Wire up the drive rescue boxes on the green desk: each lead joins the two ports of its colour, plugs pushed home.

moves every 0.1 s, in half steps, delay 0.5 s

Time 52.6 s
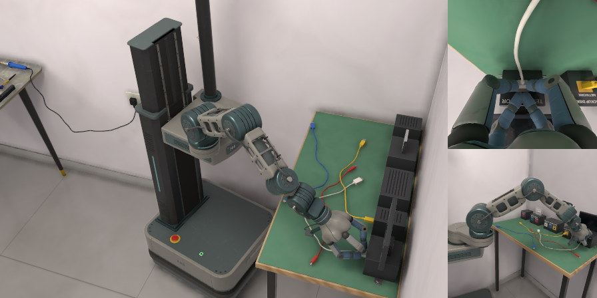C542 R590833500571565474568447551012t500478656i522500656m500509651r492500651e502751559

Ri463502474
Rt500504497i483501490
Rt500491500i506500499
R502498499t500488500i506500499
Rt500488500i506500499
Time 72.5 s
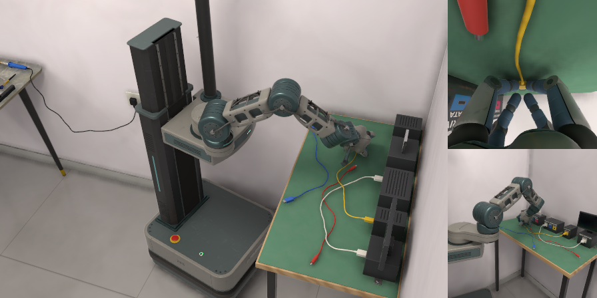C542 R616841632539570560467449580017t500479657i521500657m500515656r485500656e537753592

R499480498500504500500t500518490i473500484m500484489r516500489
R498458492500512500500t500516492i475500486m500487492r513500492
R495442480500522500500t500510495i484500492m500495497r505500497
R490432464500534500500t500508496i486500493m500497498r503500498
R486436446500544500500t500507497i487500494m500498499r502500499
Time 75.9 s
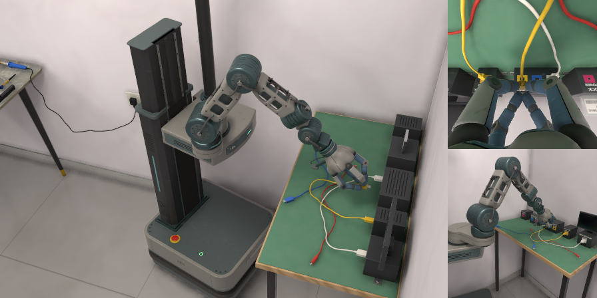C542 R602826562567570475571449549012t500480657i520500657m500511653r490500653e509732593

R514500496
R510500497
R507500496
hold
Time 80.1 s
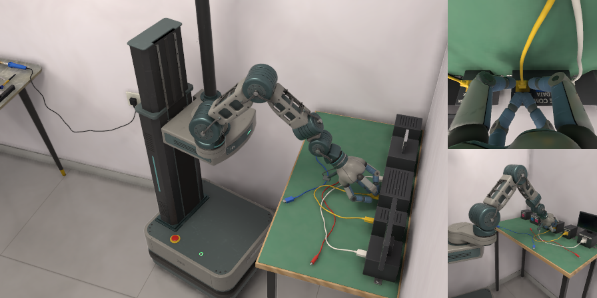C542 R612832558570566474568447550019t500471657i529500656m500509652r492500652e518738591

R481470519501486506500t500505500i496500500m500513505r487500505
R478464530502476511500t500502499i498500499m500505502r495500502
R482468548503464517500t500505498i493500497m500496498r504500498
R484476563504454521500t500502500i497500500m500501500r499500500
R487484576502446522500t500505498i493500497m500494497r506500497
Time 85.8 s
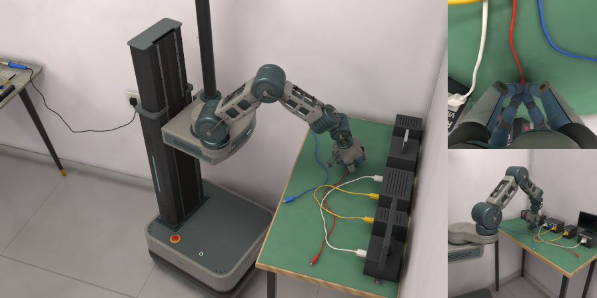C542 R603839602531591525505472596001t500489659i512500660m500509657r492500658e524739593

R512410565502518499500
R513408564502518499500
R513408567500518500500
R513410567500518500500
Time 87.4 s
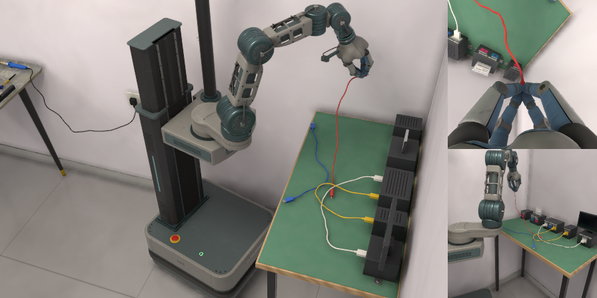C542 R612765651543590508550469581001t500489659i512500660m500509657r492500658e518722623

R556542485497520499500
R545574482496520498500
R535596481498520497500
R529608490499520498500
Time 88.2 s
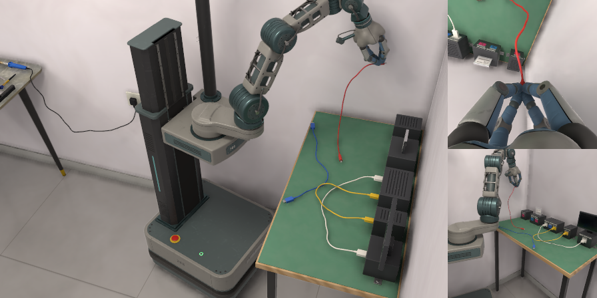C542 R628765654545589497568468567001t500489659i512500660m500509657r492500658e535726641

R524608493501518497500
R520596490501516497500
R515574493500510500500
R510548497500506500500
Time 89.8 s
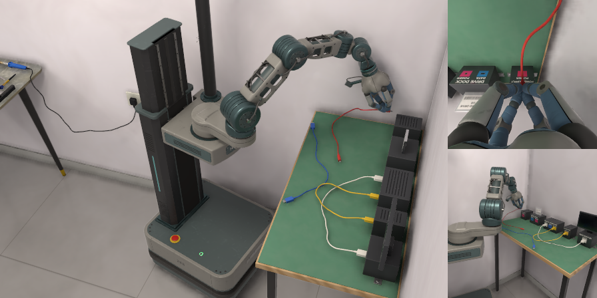C542 R639813651544588484583467545001t500489659i512500660m500509657r492500658e545742639

R502558499501502506500
R508544498
R513528494
R515512493
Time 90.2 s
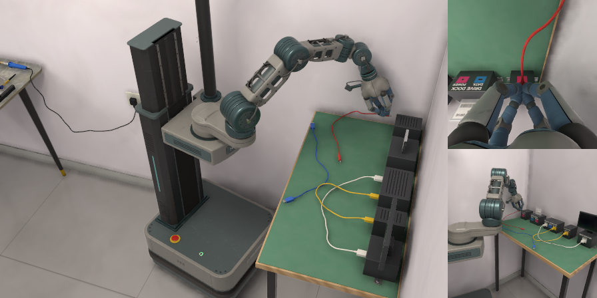C542 R639820651542589484584468543001t500489659i512500660m500509657r492500658e547743639

R516504495
R515500493
R513500494
R510500497
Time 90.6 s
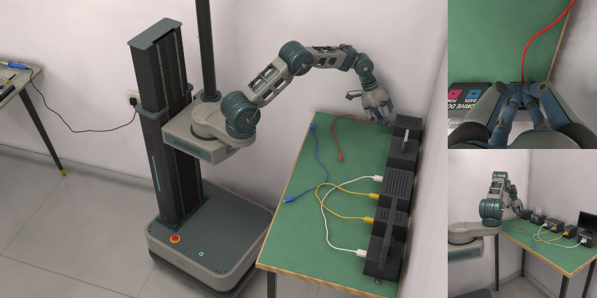C542 R640831650539591484586470542001t500489659i512500660m500509657r492500658e550748640

R508498498
hold
hold
R507500496498500492500
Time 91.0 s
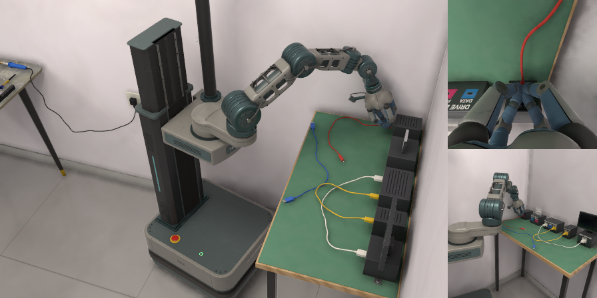C542 R643832649539591484586470542001t500489659i512500660m500509657r492500658e553750640

R509500495496500486500
R510498494493500481500
R515496493491500477500
R513498494491500477500
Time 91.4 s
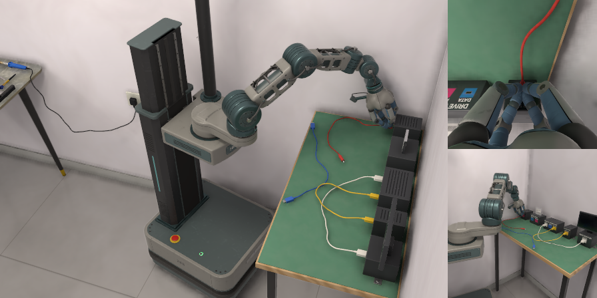C542 R644832649539591484586471542001t500489660i512500660m500509657r492500658e554751640

R515498493495502480500
R516498492496502486500
hold
hold
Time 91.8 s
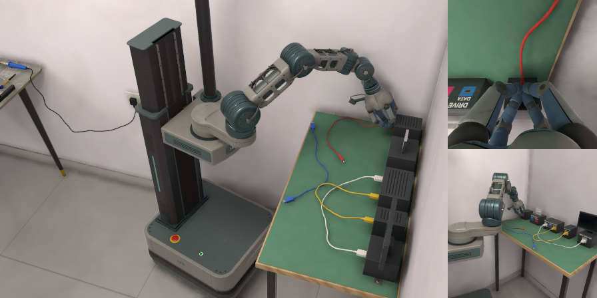C542 R645833649547586481583465544001t500489660i512500660m500509657r492500658e552750641

R510498494
R505498497
R499498498
R494498501
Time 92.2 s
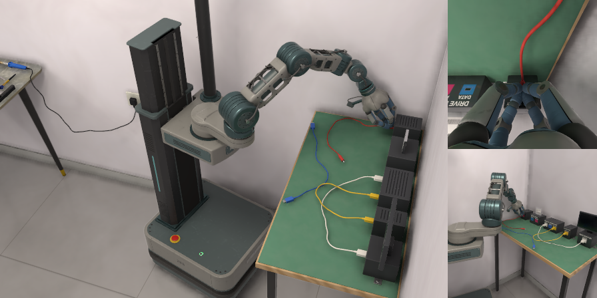C542 R645833649554581478579459545001t500488660i512500660m500509657r492500658e550750642

R494496501501500497500
hold
R496498500
hold
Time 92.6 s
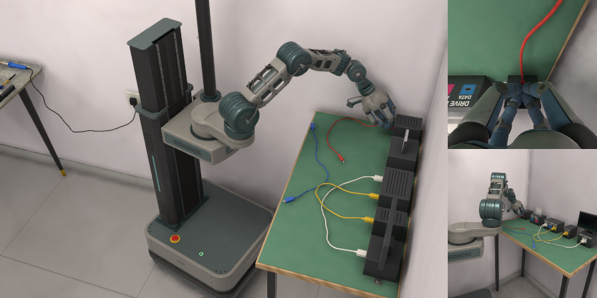C542 R644833649555581478579459545001t500489660i512500660m500509657r492500658e549750642

hold
R502498499
R506498499
R508496498
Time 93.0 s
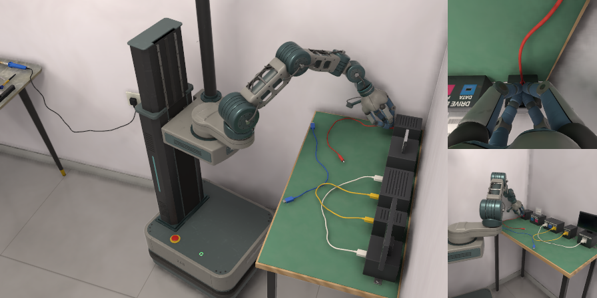C542 R644832649556580478578457545001t500489660i512500660m500509657r492500658e548750642

hold
hold
Rt500498497i500500498
Rt500491499i507500500
R505498497t500491499
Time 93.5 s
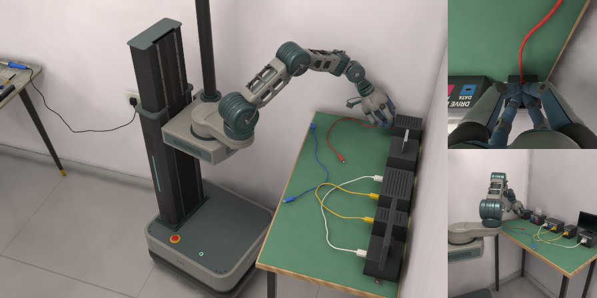C542 R644833649555580478579458545001t500489660i512500660m500509657r492500658e549750642

Rt500490499i507500500m500463470
Rt500490501i507500500
Rt500493501i506500500
Rt500497500i505500499
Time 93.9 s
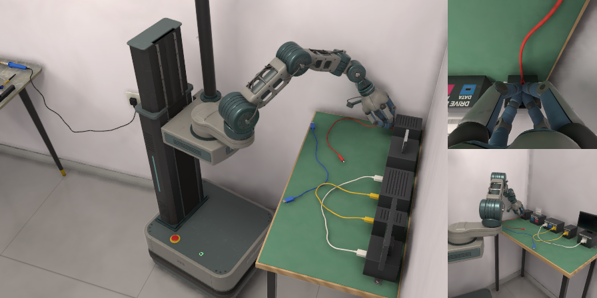C542 R645832649556580478579458545003t500487658i513500659m500509657r492500658e549750642

Rt500500499
Rt500501499i502500499
hold
Ri501500499
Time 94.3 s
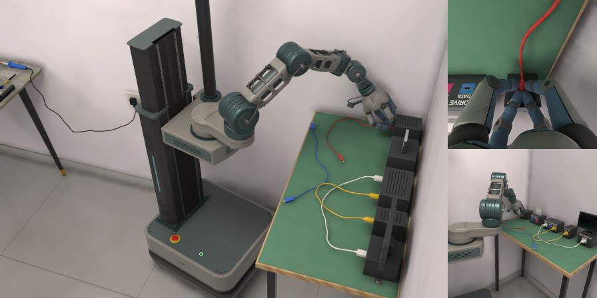C542 R645832649556580478578457545014t500476658i521500659m500508657r492500658e549750642

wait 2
R496494500500502500500t500506500i495500500m500502496r502500494
R488484503m500514500r486500499
R476474503501506502500t500504500i496500500r486500500
R461470498500512504500
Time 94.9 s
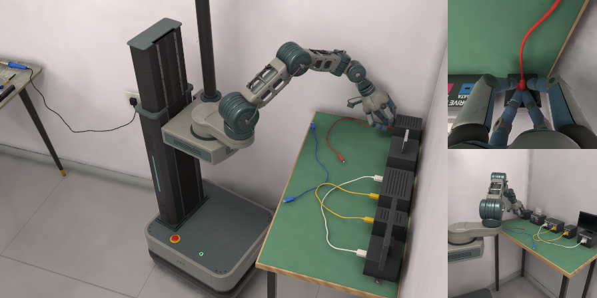C542 R645832649556580478578457545016t500473658i526500658m500508657r492500658e549750642

R445470486501518506500
R433474475504524507500
R422482463505532509500
R416490457506536510500
R412494455506536510500m500499500r501500500e460482477
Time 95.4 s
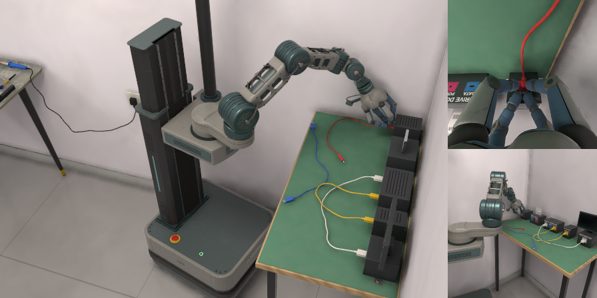C542 R643829649555580477580457543021t500479658i522500658m500518657r483500657e547748642

R408496453506536510500
R407498451508536509500
R411500453509536511500
R415498456508534509500
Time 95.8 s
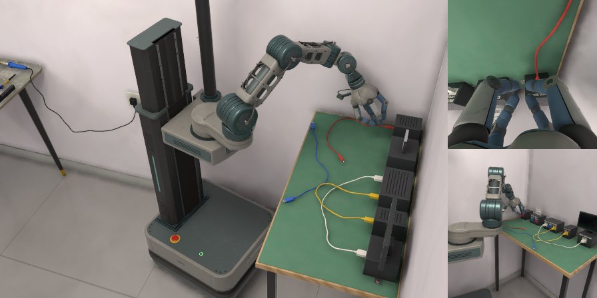C542 R629824644547583470587460528025t500479658i521500658m500522657r478500658e539741640

R422498460509532506500
R440500471508524505500
R459500478505516504500
R479500489502508503500
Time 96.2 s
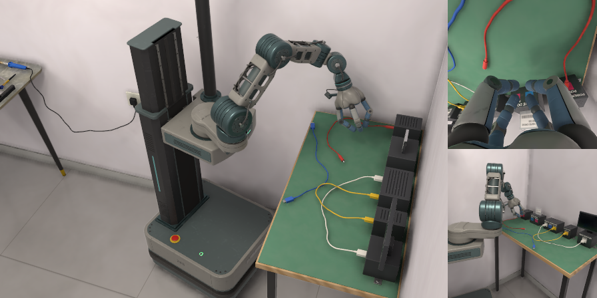C542 R607823633532588464594466499024t500479658i521500658m500521657r479500658e528735632

hold
hold
hold
hold
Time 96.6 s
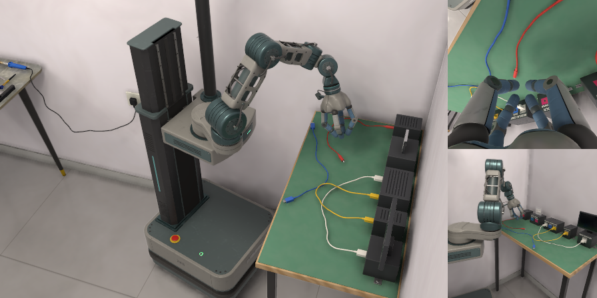C542 R593823626522591464593469480024t500479658i521500658m500521657r479500658e522732628

hold
hold
R503512493500504500500
R506524487500508500500
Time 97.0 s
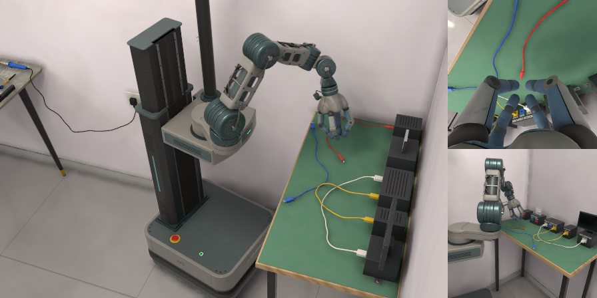C542 R590823624519591464593471476024t500479658i521500658m500521657r479500658e520731627

R512540477500512500500
R515552470500514500500
R516554472500512500500
R512550477500510500500
R507540484500508500500
R505532490
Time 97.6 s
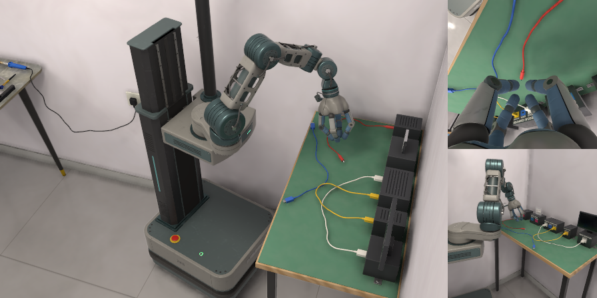C542 R591826623518591463592471472024t500479658i521500658m500521657r479500658e523733627

R504522495
R501514497
hold
hold
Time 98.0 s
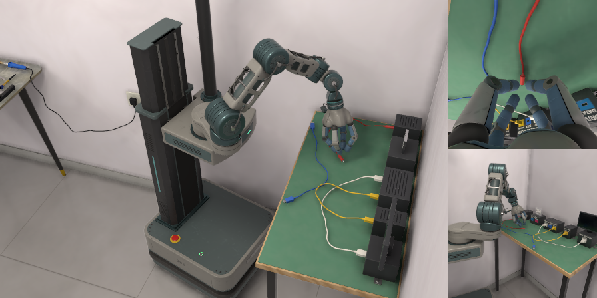C542 R594836617514591462589471465024t500479658i521500658m500521657r479500658e529738627

hold
R500500500
hold
hold
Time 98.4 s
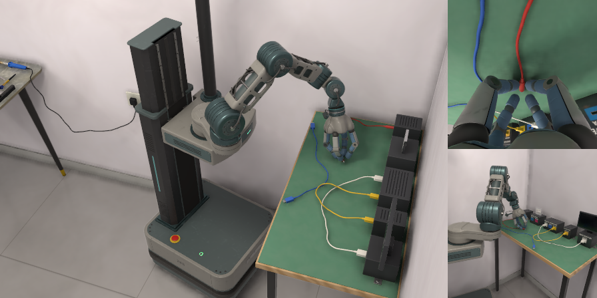C542 R595841616514591461589471463024t500479658i521500658m500521657r479500658e531740627

Rt500505500i495500500m500495500r506500500
hold
Rt500505500i495500500m500495500r506500500
Rt500506500i495500500m500495500r506500500
Rt500506500i494500500m500495500r506500500
Rt500506499i494500499m500495500r506500499
Rt500507499i493500499m500495500r506500499
Rt500508499i492500499m500495500r506500500
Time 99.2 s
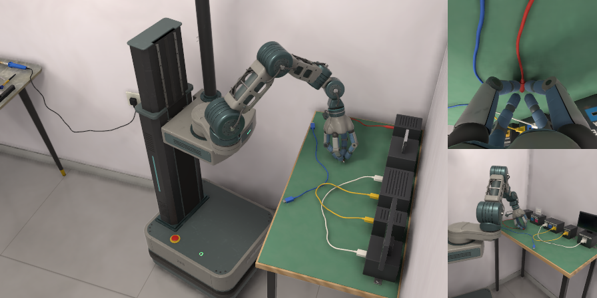C542 R595841616514591462589471464016t500483658i518500658m500518657r483500658e531740627

Ri491500498m500494499r505500499
Rt500506497i493500497m500496498
Rt500517491i478500487m500481489r520500488
Rt500526484i464500476m500468478r534500477
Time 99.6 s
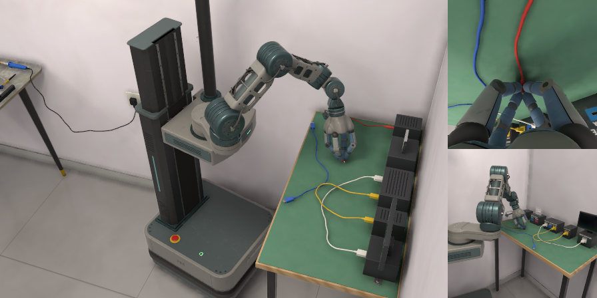C542 R595841616514591462589471464007t500486659i515500659m500513658r489500658e531740627

Rt500532478i456500466m500460468r541500466
Ri458500467r540500467
Rm500462469
R500502500t500529481i460500471m500465473r537500471
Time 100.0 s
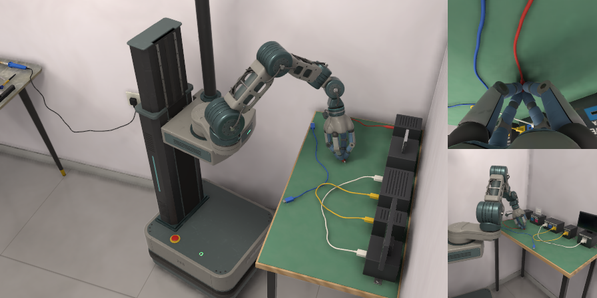C542 R595841616514591462589471464004t500488660i514500660m500511659r490500659e531740627

Rt500524486i468500479m500472481r530500479
Rt500519489i474500485m500479487r523500485
Rt500521488i471500482m500475484r527500482
Rt500524485i467500478m500471480r531500478
Rt500526483i464500474m500468476r534500474
R500500500t500530480i459500469m500463471r539500469
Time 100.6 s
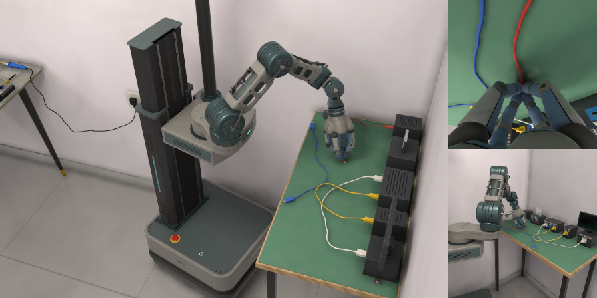C542 R595841616514591462589471464001t500489659i513500659m500509658r491500659e531740627

R502490499500498500500t500531479i458500467m500462469r540500467
R502476499500494500500
R510458497499484498500
R519444496499474498500t500526483i464500474m500468477r534500475
R534434491497460499500t500521488i472500482m500476484r526500483e471478480
R549432484496450498500t500518490i476500486m500481488r522500487
R562440479496442498500t500520488i473500483m500477485r526500483
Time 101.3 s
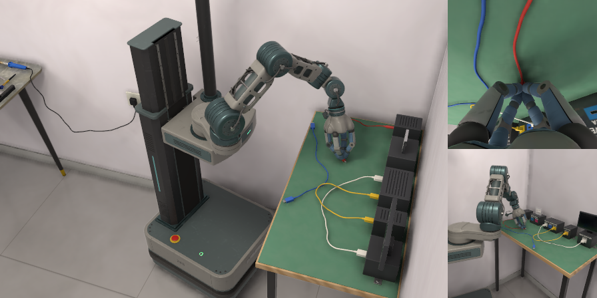C542 R595839616514591462589471465000t500489659i512500659m500508657r492500658e530739627

R571448478495440496500t500523486i469500480m500473482r529500480
R575456478497442495500t500525484i465500476m500469478r533500476
R571460478497446495500t500528482i462500473m500466475r536500473
R557468482498456497500t500530480i459500469m500464471r539500469
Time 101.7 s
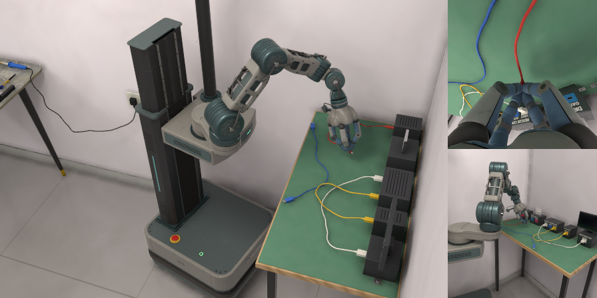C542 R602826614526590466595470491001t500489660i513500659m500509658r491500659e525734623

R539478488499468498500t500531479i458500467m500462470r540500467
R519490493501484497500
R505496497t500529480i461500470m500465472r537500470
Rt500524486i468500479m500472481r530500479
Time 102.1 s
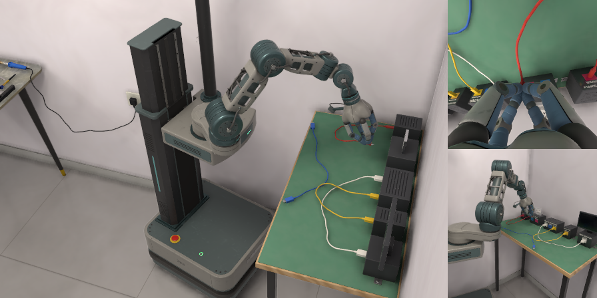C542 R616817610539589476591468527001t500489659i513500659m500509658r491500659e525733618

Rt500518490i476500486m500480488r522500486
Rm500481488
hold
Rm500479488
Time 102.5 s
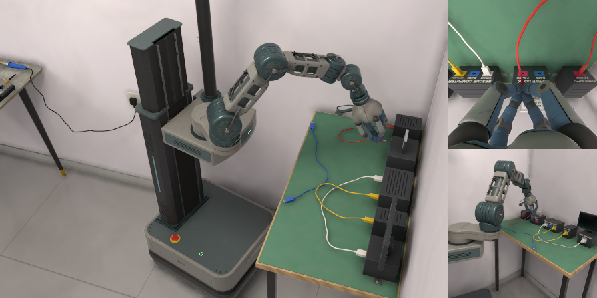C542 R623813608544588484583467544000t500489659i512500659m500508657r491500659e527733613

Rt500519489i475500485m500479486r524500485
Ri474500484m500478486
Rt500520489i473500484m500477485r525500484
Rt500520488i472500483m500476485r526500483
